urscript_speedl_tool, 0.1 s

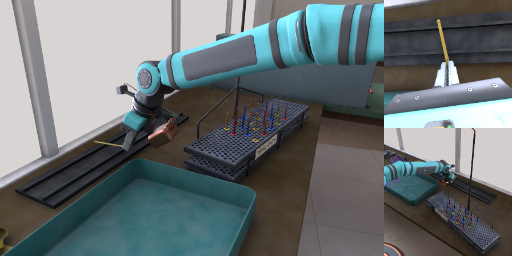R -171 386 771, -40 90 15, 30 -3 95, 5. Base. Camera 438, 1 39 92, 100 -2 0

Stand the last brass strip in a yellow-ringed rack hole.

speedl(in_tool([-0.075, 0.048, -0.194, -0.23, 0.26, -1.46]), a=5)
rq_move(241)
set_base([0.000, 0.000, 0.00])
